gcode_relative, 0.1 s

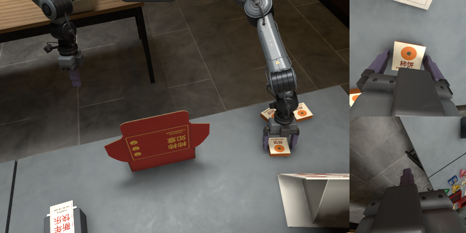R 537 -210 1091, 28 -1 -96, 96 0 28, 0. L 621 574 868, 27 3 -96, 11 -99 0, 94. Base. Camera 1287 324 1861, -61 -14 -78, -12 99 -8

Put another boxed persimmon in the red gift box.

T1 G91 G1 X0.0 Y0.0 Z0.0 A0.0 B0.0 C0.0 S0.1
T2 G91 G1 X-0.5 Y0.0 Z-0.7 A0.0 B0.0 C0.0 S64.0
